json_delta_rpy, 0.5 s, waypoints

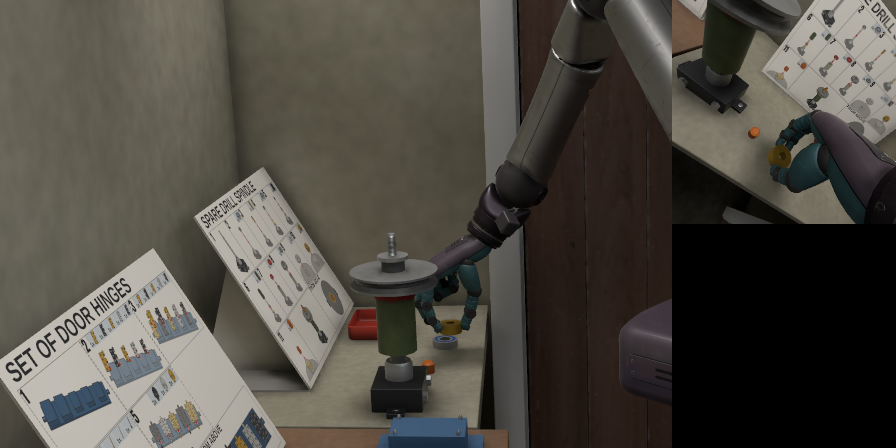R 555 26 63, -1 0 -100, 69 73 0, 25, tips 15 27 124, 23 66 125, 7 67 125, -10 43 56, -22 41 51. Base. Camera -563 1080 559, 78 -59 -21, -61 -79 -7

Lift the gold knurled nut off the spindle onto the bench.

{"arm": {"position": {"x": 0.5, "y": -4.7, "z": -46.7}, "rotation": {"roll": -0.4, "pitch": -0.5, "yaw": -3.4}, "grip": 0.11, "thumb": {"thumb_x": 2.0, "thumb_y": 16.0, "thumb_z": -4.0}, "index": {"index_x": -1.0, "index_y": -7.0, "index_z": -2.0}, "middle": {"middle_x": -1.0, "middle_y": -9.0, "middle_z": -3.0}, "ring": {"ring_x": -0.2, "ring_y": 0.3, "ring_z": -0.2}, "little": {"little_x": 0.5, "little_y": 0.0, "little_z": 0.0}}, "base": {"forward": -0.1, "left": 0.1, "turn_left": 0.0}}
